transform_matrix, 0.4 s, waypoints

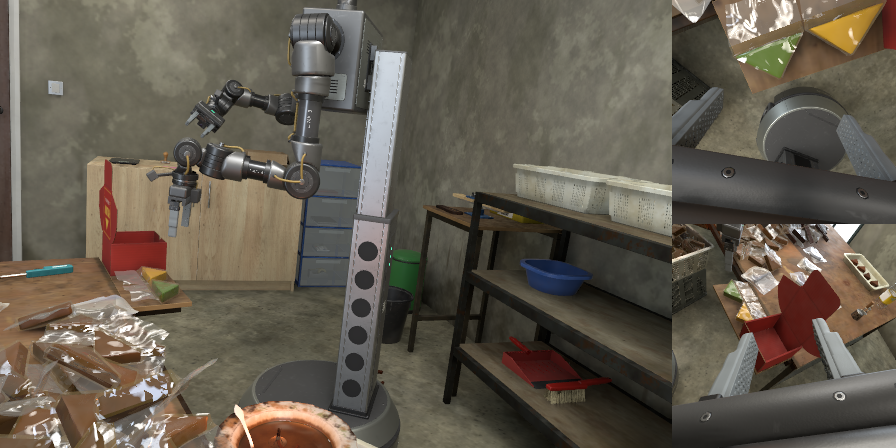R 556 -57 448, -2 90 -43, 77 29 57, 54. L 371 360 194, 8 -1 -100, 24 -97 3, 110. Base. Camera -340 1632 522, 21 -96 -19, -97 -23 10
right matrix: -0.640 0.768 -0.021 0.556 0.322 0.293 0.900 -0.057 0.698 0.569 -0.435 0.448; gripper: 0.054
left matrix: 0.968 0.239 0.079 0.371 0.241 -0.970 -0.012 0.360 0.074 0.031 -0.997 0.194; gripper: 0.110
base: 0.000 0.000 0.000

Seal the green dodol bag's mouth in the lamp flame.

right matrix: -0.638 0.770 -0.010 0.556 0.330 0.285 0.900 -0.057 0.696 0.571 -0.436 0.448
left matrix: 0.967 0.252 0.039 0.368 0.251 -0.968 0.015 0.401 0.041 -0.004 -0.999 0.184
base: 0.000 0.000 -0.001
